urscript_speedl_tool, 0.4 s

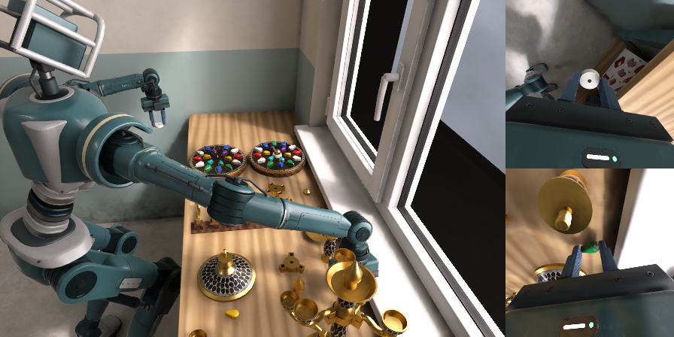R 252 787 548, 7 97 -25, 97 0 26, 33. L -414 754 1425, 1 100 0, 89 -1 45, 36. Base. Camera 1505, 0 57 82, 100 0 0

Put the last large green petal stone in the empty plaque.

speedl(in_tool([0.004, -0.015, -0.114, 0.00, 0.00, 0.00]), a=5) # right
rq_move(203) # right
speedl(in_tool([0.000, 0.000, 0.000, 0.00, 0.00, 0.00]), a=5) # left
rq_move(193) # left
set_base([0.000, 0.000, 0.000])
